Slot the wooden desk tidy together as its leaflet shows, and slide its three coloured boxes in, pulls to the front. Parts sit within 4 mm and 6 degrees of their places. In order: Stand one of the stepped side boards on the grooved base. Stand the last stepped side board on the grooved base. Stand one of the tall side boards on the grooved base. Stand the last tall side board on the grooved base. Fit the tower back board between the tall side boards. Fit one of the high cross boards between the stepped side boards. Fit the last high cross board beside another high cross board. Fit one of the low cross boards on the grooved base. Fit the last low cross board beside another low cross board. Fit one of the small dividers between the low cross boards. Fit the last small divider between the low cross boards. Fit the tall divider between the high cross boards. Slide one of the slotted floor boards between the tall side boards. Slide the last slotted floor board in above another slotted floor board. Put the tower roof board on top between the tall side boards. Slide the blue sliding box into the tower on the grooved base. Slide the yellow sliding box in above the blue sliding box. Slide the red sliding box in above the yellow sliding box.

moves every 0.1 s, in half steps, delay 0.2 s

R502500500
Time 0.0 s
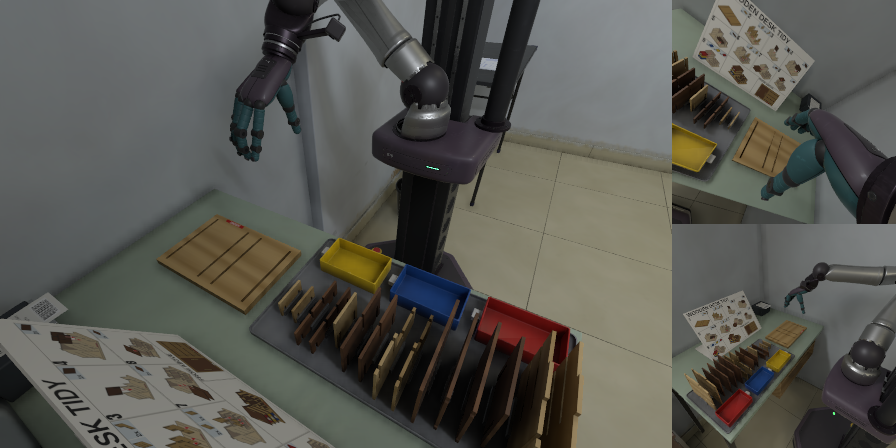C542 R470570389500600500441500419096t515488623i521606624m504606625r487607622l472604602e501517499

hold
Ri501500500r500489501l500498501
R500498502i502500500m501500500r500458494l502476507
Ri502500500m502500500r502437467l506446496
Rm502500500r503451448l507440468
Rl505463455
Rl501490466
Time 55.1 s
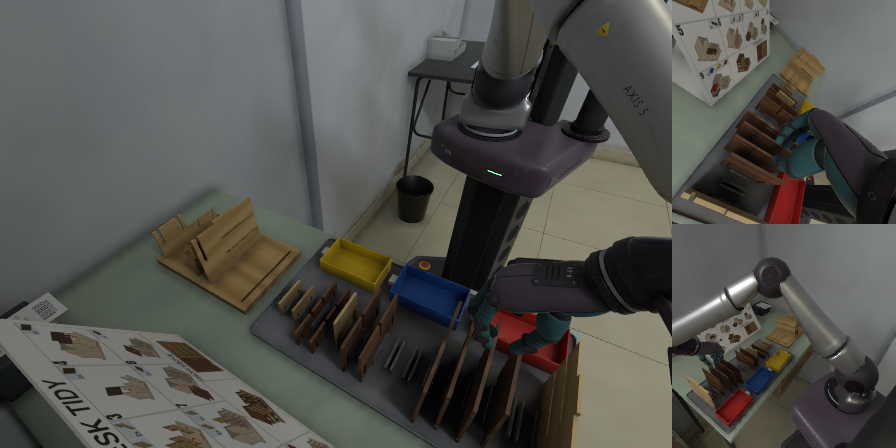C542 R552596298500600500415500553015t515532625i524562625m506562625r490540566l479539560e561507364

R576512452
R546510473
hold
hold
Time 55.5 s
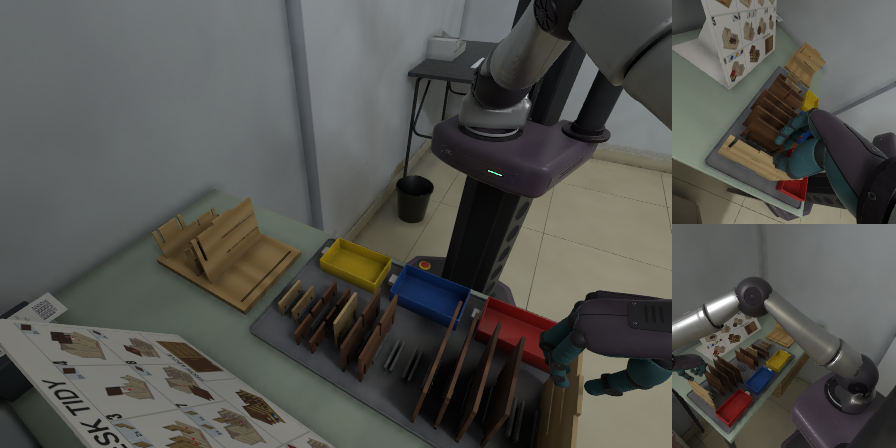C542 R566598289500600501415499553015t515532625i524562625m506562625r490540566l479539560e568515356

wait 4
R499498504
hold
hold
hold
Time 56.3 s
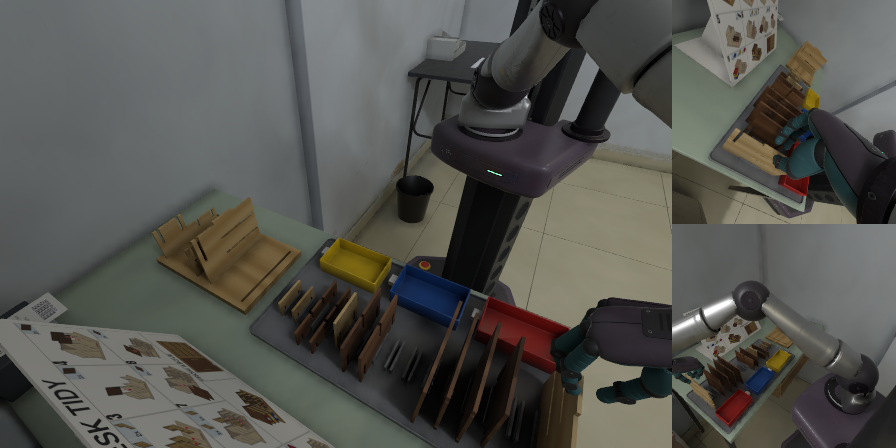C542 R567598288500600500415500553015t515532625i524562625m506562625r490540566l479539560e569515356

R499510504
R498520502500500498500
R498528502
R498526502
R501524504
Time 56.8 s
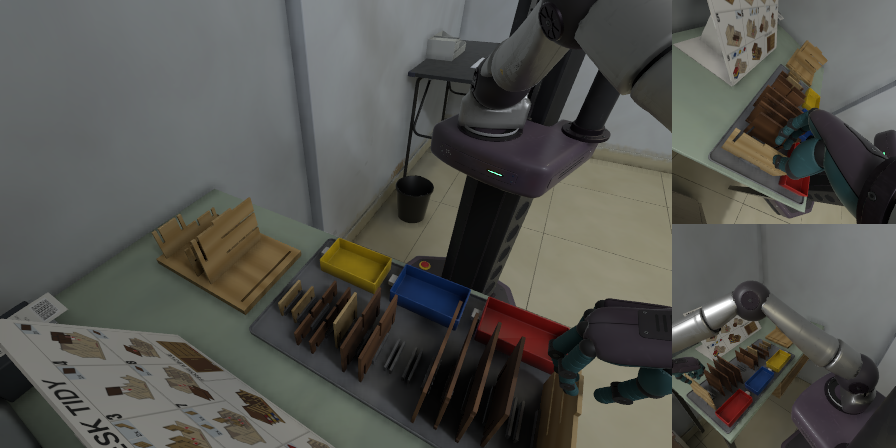C542 R567600289500600500415500553015t515532625i524562625m506562625r490540566l479539560e569516355

R501520504
hold
R500506502
hold
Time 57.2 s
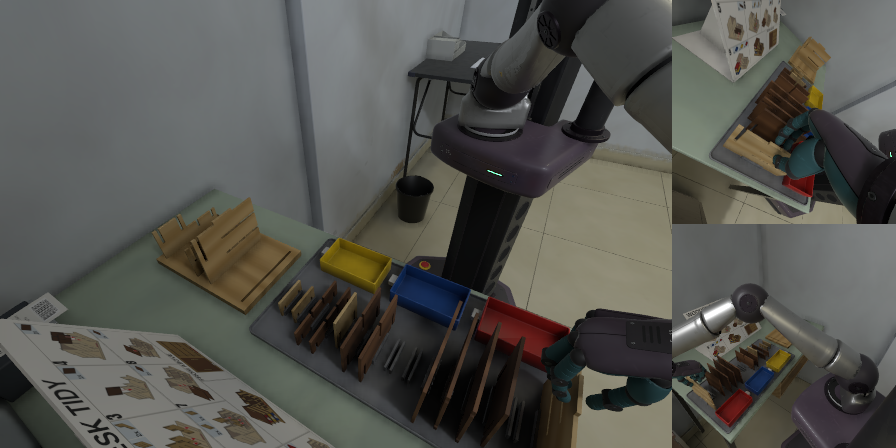C542 R566604289501600500415500553015t515532625i524562625m506562625r490540566l479539560e569518354

hold
hold
Rt500506500i498497500m499497500
Rt500507499m499496499
Rt501508499m499496499
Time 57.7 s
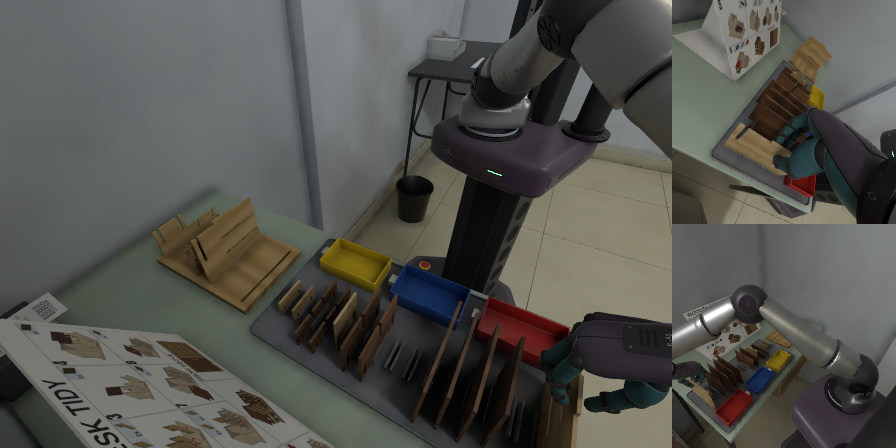C542 R566605288501600500415501553013t515533625i523561625m506561625r490540566l479539560e569518354

Rt501507499i499496500m499495499
Ri499496499m499496499
Rt501506499i499495499m499495499
Rt501509497i499494498m500495498
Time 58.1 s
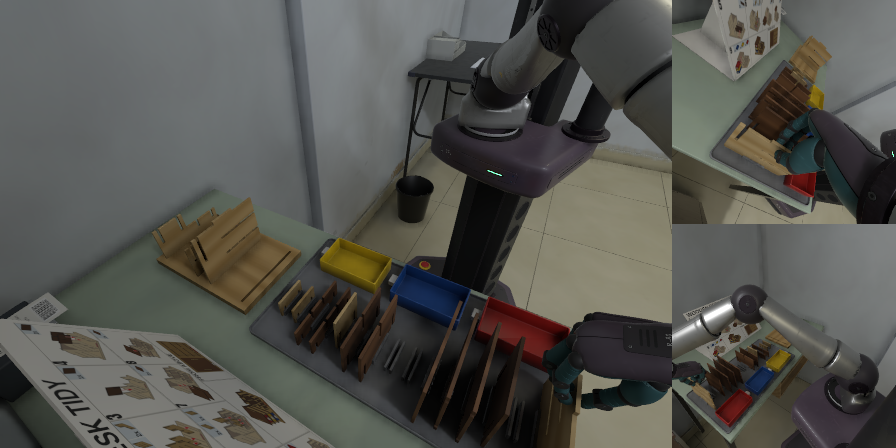C542 R566605288501600500415501553002t515540624i521557625m504557624r490540566l479539560e569518354

Ri499494498m500494497
Rt501510497i499494498
Rt501511496i500494498m501494497
hold
hold
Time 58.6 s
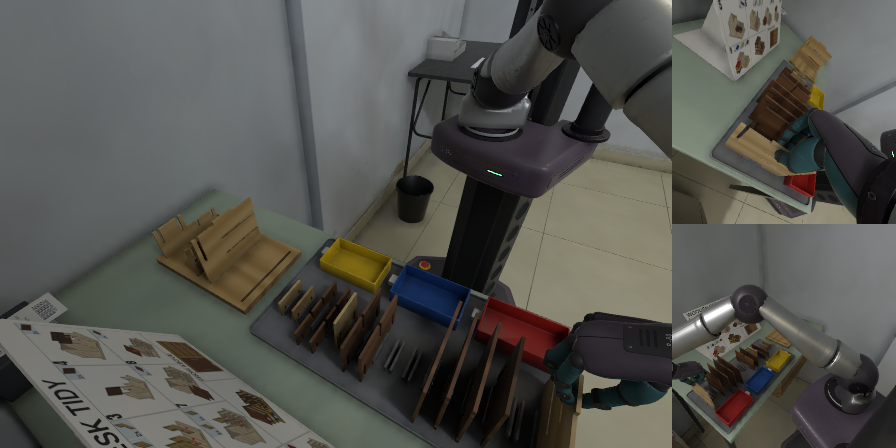C542 R566605288501600500415501553001t515540624i521556625m504556624r490540566l479539560e569518354

R501480504
R501458504
R500426502
R500402502e504468520
R500384502e505464524
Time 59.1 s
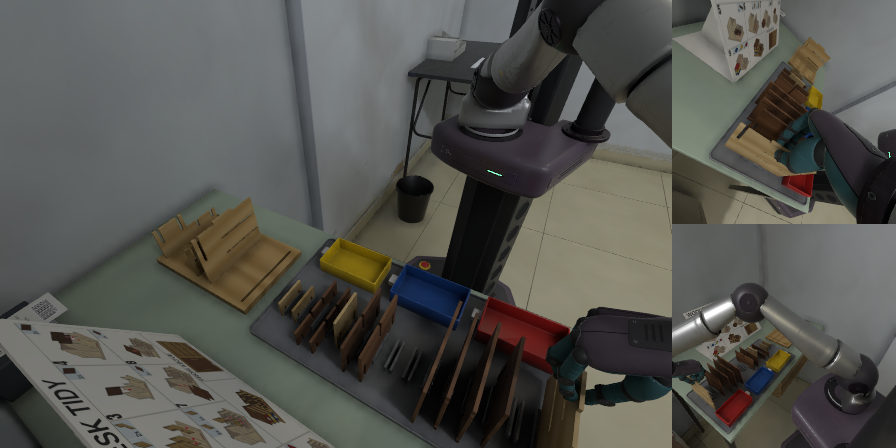C542 R566600289501600500415501553000t516540624i521556625m504556624r490540566l479539560e569516355

R501378504e507464523
R499374504e511466522
R501378504e514472518
R501394504e513478514
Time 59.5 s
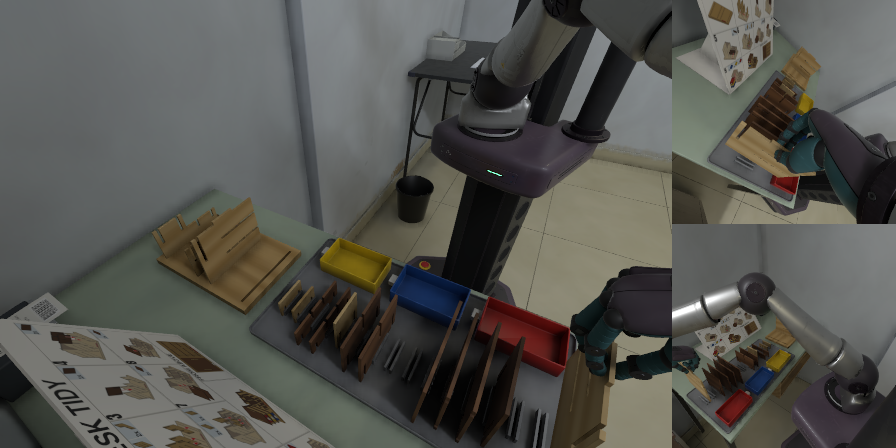C542 R566581288501600500415501553000t516540624i521556625m504556624r490540566l479539560e570509360

R501416504
R501448504
hold
R500490502
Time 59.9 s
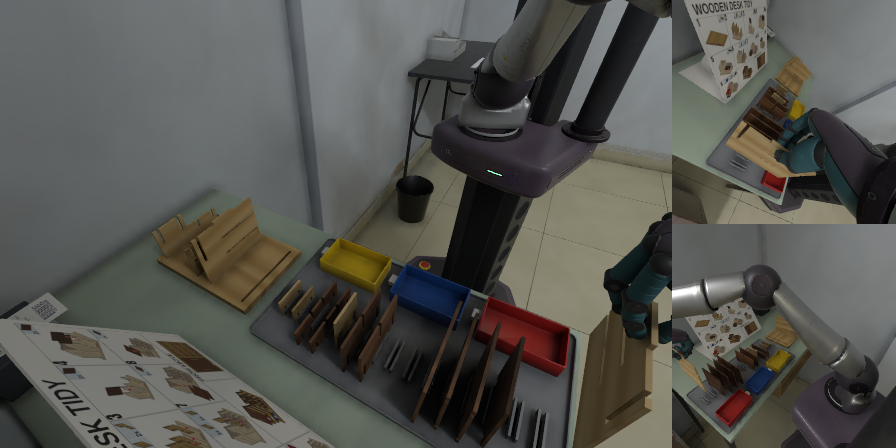C542 R566566289501600500415501553000t516540624i521556625m504556624r490540566l479539560e571506362

hold
hold
hold
R481502518
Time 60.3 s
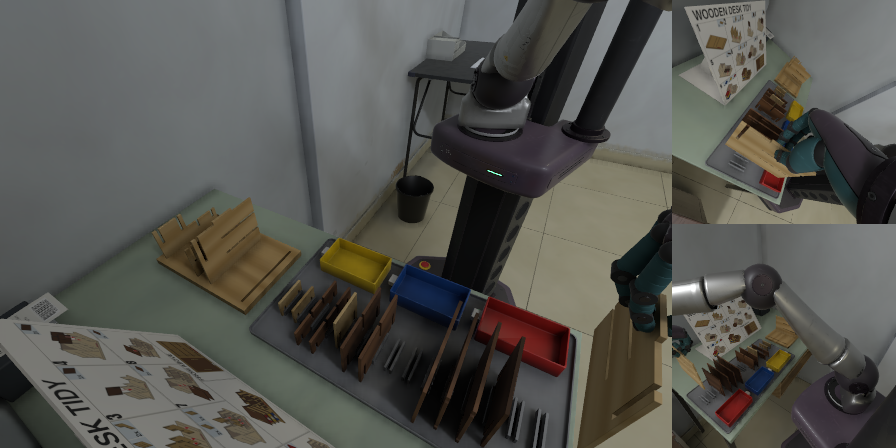C542 R566565288501600500415501553000t516540624i521556625m504556624r490540566l479539560e572506362

R458508533
R427512553
R407516567
R395520576502500500500e443458564
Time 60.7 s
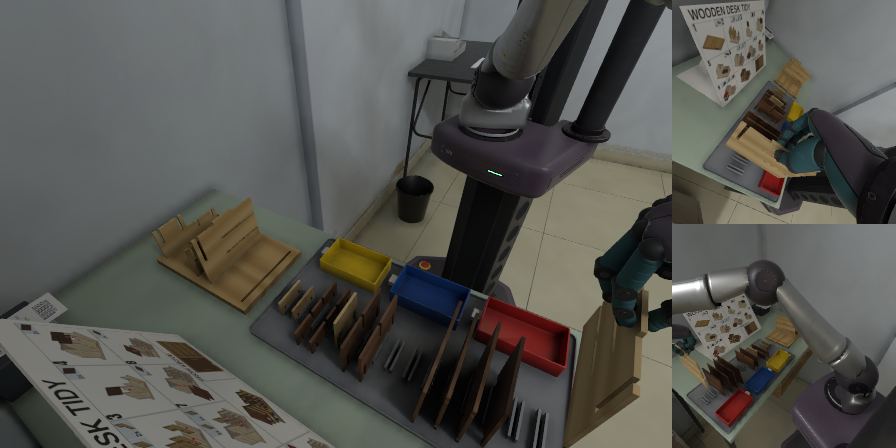C542 R561566292501600500415500553000t516540624i521556625m504556624r490540566l479539560e568502366

R389522579502498500500e446462566
R387522579e450466565
R388520581e458468565
R390520581502498500500e463470562
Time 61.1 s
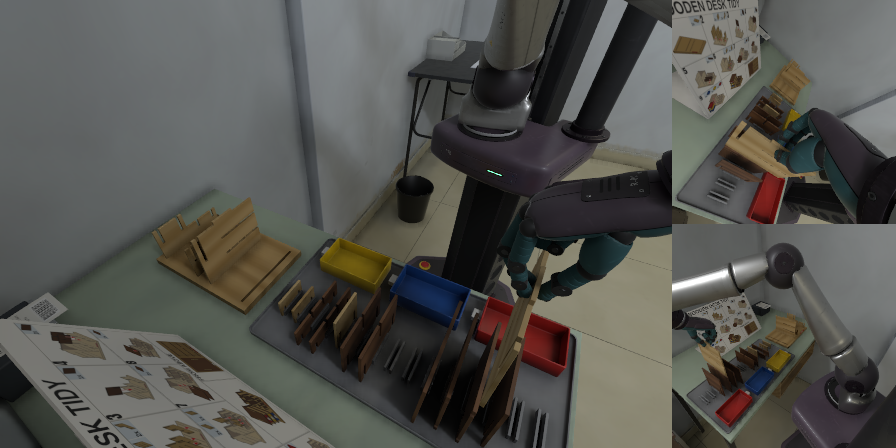C542 R543570304501600501415500553000t516540624i521556625m504556624r490540566l479539560e559495377

R390522581e467474560
R388522581e470478555
R388522581e472482552
R388520581500498500500e473486550
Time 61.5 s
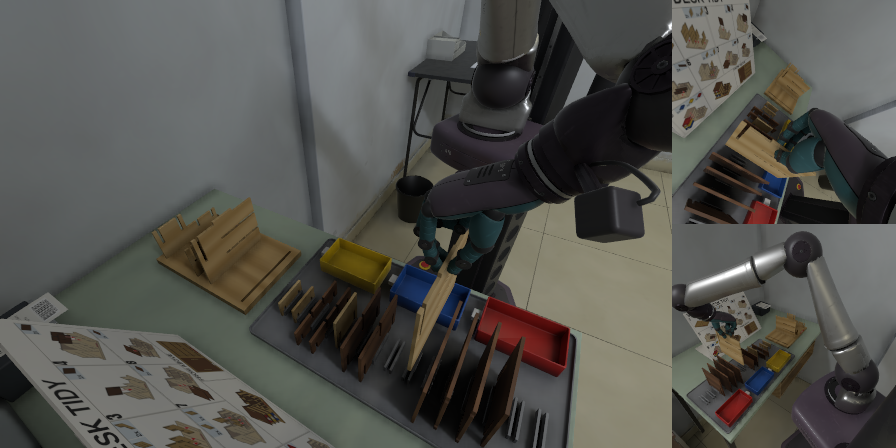C542 R525574317501600501414500552000t516540624i521556625m504555624r490540566l479539560e554490387

R387520579e474490546
R387522579502498500500e474494542
R389522579e473496538
R388522581e470498536
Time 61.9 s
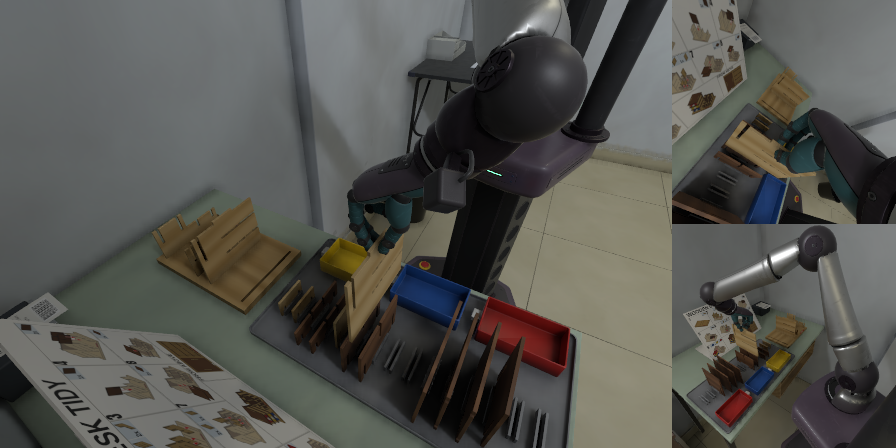C542 R506578330502600502414501551000t516540624i521556625m504555624r490540566l479539560e549488395

R388522581500498502500e470500534
R388522581e468504533
R388522581e467508531
R390522581500498500500e463512530
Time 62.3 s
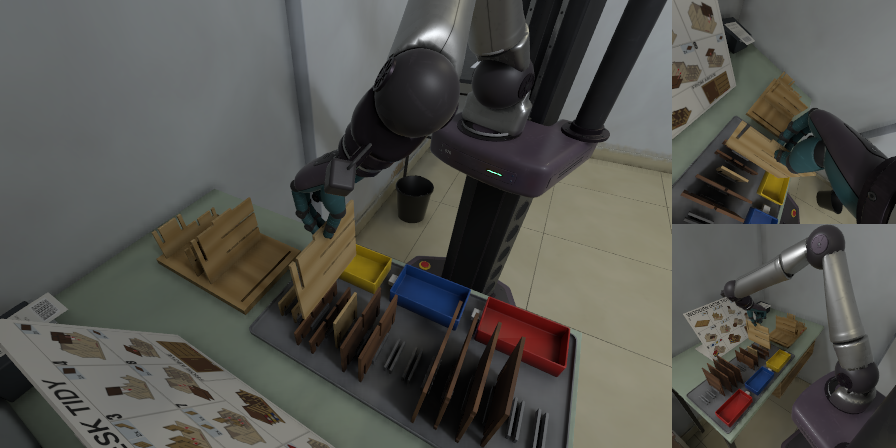C542 R488582342501600503413500550000t516540624i521556625m504555624r490540566l479539560e544488401

R389522579
R391524579502498500500
R398528573
R416538559
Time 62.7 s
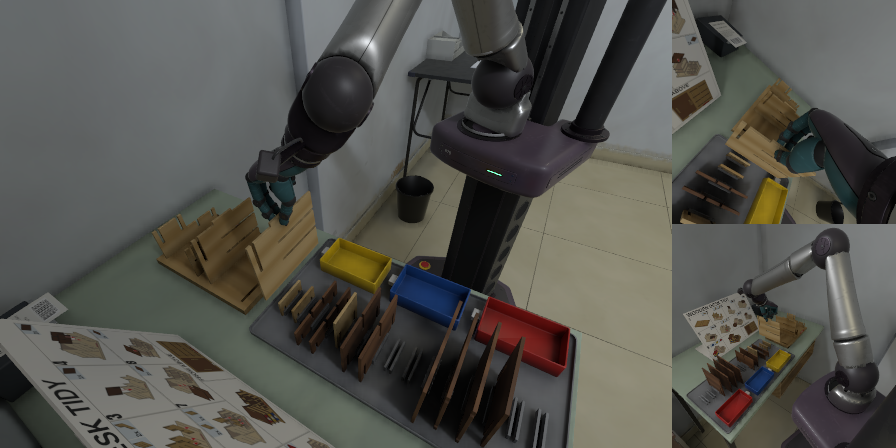C542 R469586355502600503413500549000t516540624i521556625m504555624r490540566l479539560e538490406

R438552547
R463558530
R483558516e470526494
R495540507
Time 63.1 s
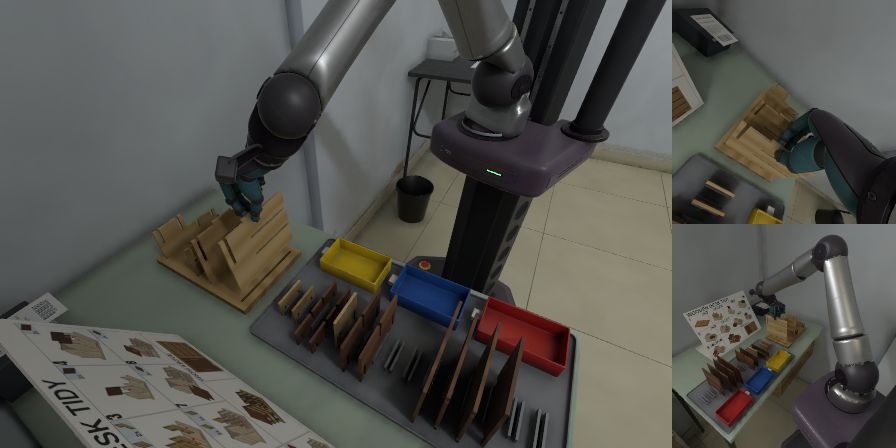C542 R457594364502600504413500549000t516540624i521556625m504555624r490540566l479539560e532495407

hold
R500506502
hold
hold
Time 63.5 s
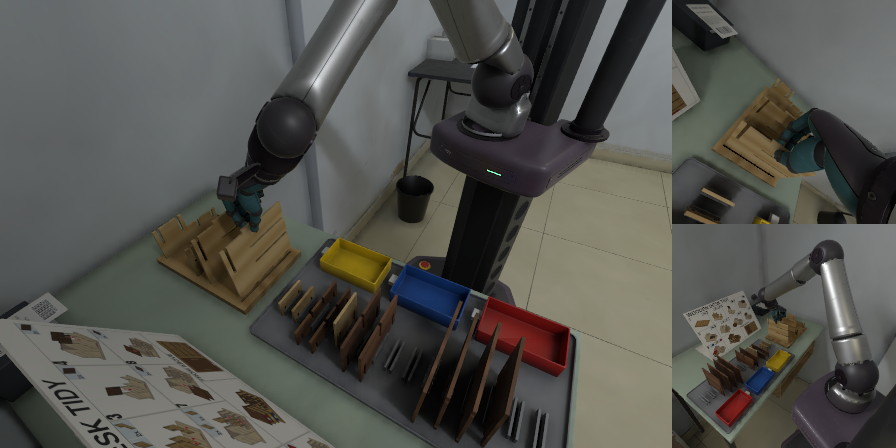C542 R456599364502600504413500549000t516540624i521556625m504555624r490540566l479539560e530497406

hold
R500502502500498500500
R500508502500496500500
R501510504
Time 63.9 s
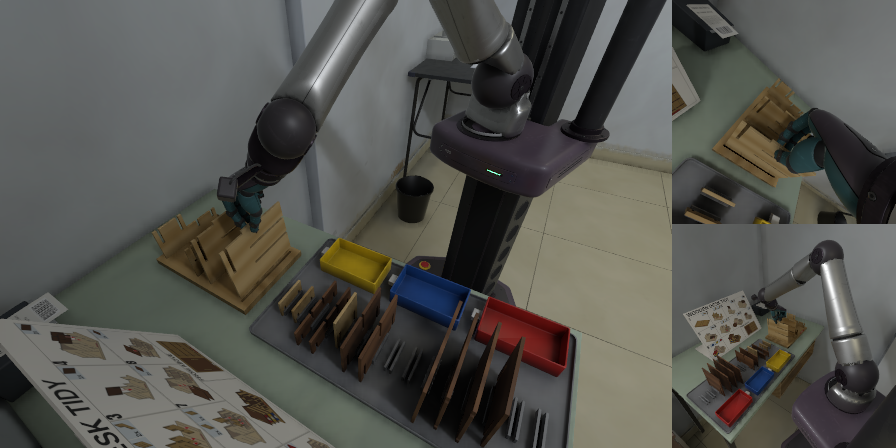C542 R456599364502600504413500549000t516540624i521556625m504555624r490540566l479539560e530497406

R501510504
R500506502
hold
R502500500
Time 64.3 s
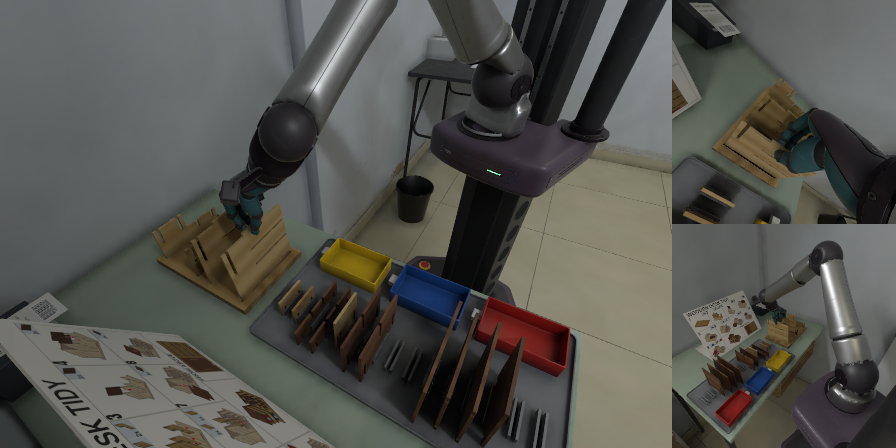C542 R456601364502600504412500548000t516540624i521556625m504555624r490540566l479539560e529497406

R504500499
R506500499
R506500499
hold
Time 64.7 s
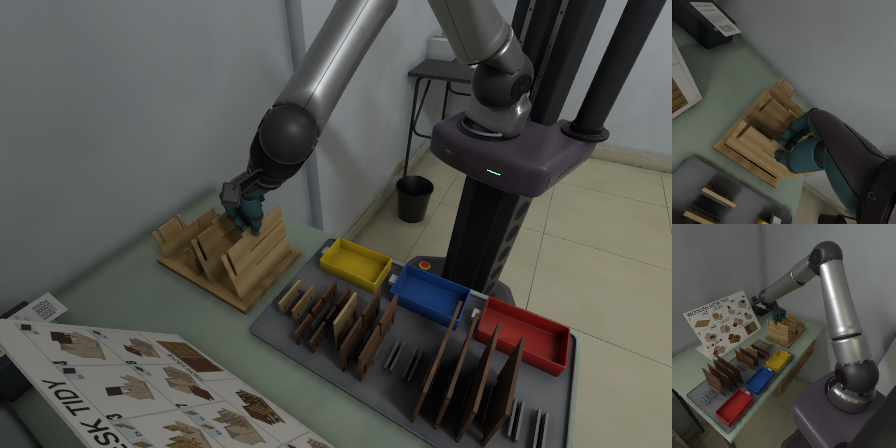C542 R456601364502600504412500548000t516540624i521556625m504555624r490540566l479539560e529498406

hold
R500500502
R498502502
R496504503
R496504503498500502500
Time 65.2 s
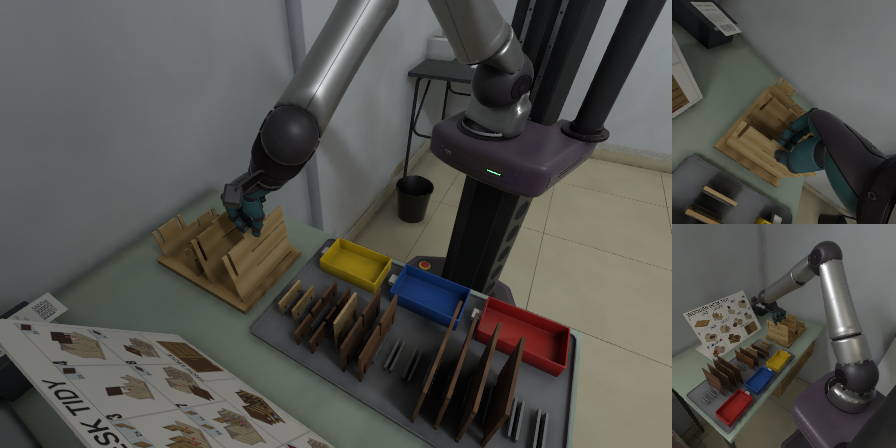C542 R457602364502600504412500548000t516540624i521556625m504555624r490540566l479539560e529498405

R501506504496500503500
R504506507495500503500
R506508509493500504500
R506510511
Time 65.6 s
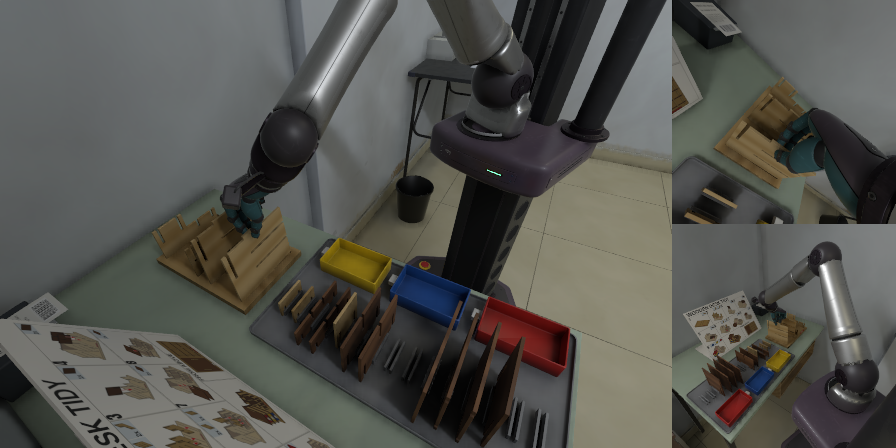C542 R456603364501600503412499548000t516540624i521556625m504555624r490540566l479539560e529498405

R506506509496500503500
R503504505
hold
hold
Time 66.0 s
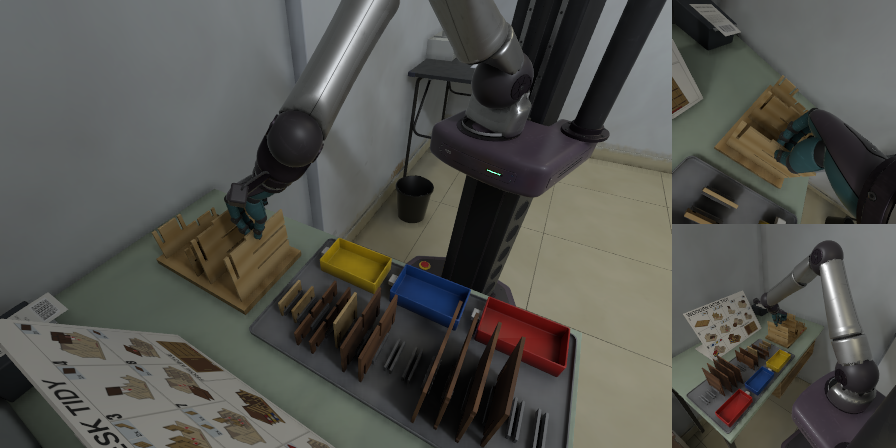C542 R457604365499600500412500548000t516540624i521556625m504555624r490540566l479539560e529497406

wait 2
Rt499495500i500503500m500503500
Rt499497499
Rt500497499m501503500
Rt500497500i500503500m500503500
